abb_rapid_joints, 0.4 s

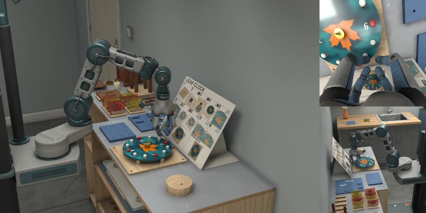R joints -29 55 16 102 0 62 -58, 543 -85 64, 0 0 -100, 85 52 0, 26, tips 0 -22 158, 22 0 158, 0 22 158, -22 0 158. Torso joints 583. Base. Camera -140 -1639 871, 37 85 -38, 92 -39 0
MoveAbsJ [-29.2,55.5,15.8,101.9,-0.3,62.4,-57.7], vmax, fine, tool0;
g_MoveTo 25.7;
Set_thumb [0.0,-22.3,157.7];
Set_index [22.2,0.0,157.6];
Set_middle [0.0,22.4,157.7];
Set_ring [-22.3,0.0,157.6];
Set_torso [583.2];
Set_base [0.0,0.0,0.0];

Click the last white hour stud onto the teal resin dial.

MoveAbsJ [-28.2,58.4,11.7,105.8,-0.3,62.6,-61.5], vmax, fine, tool0;
Set_thumb [0.0,-23.0,158.2];
Set_index [22.1,0.0,157.6];
Set_middle [0.0,22.3,157.7];
Set_ring [-22.2,0.0,157.6];
Set_base [0.1,0.0,0.0];
